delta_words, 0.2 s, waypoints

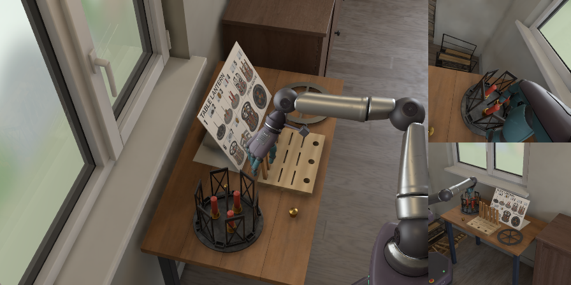R 83 1387 1053, 1 100 -2, -74 0 -67, 37, tips 15 11 124, 15 83 125, 6 44 74, -10 40 66, -21 39 60. Base. Camera 1631, -4 77 64, 100 5 0

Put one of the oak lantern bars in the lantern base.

R right 8 up 3 away 48 tipnear 5 cw 25 tipright 2 close 16t500511500i500487500m501500500r500500500l500500500 B500500500
